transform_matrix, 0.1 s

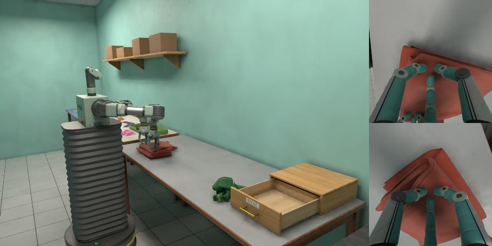R 447 -139 71, 0 0 -100, -34 94 0, 17, tips 0 -17 146, 14 8 147, -14 8 147. L 447 55 70, 0 0 -100, 67 74 0, 18, tips 0 17 146, 14 -8 147, -14 -8 147. Base. Camera -442 -2069 691, 51 84 -20, 85 -52 -3
right matrix: -0.941 -0.339 -0.004 0.447 -0.339 0.941 -0.004 -0.139 0.004 -0.002 -1.000 0.071; gripper: 0.017; thumb: 0.000 -0.017 0.146; index: 0.014 0.008 0.147; middle: -0.014 0.008 0.147
left matrix: -0.741 0.672 0.004 0.447 0.672 0.741 0.001 0.055 -0.003 0.003 -1.000 0.070; gripper: 0.018; thumb: 0.000 0.017 0.146; index: 0.014 -0.008 0.147; middle: -0.014 -0.008 0.147
base: 0.000 0.000 0.000

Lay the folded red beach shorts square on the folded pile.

right matrix: -0.941 -0.340 -0.003 0.446 -0.340 0.941 -0.004 -0.139 0.004 -0.002 -1.000 0.067; middle: -0.015 0.008 0.147
left matrix: -0.741 0.672 0.004 0.447 0.672 0.741 0.000 0.055 -0.002 0.003 -1.000 0.065; index: 0.015 -0.009 0.147; middle: -0.015 -0.008 0.146
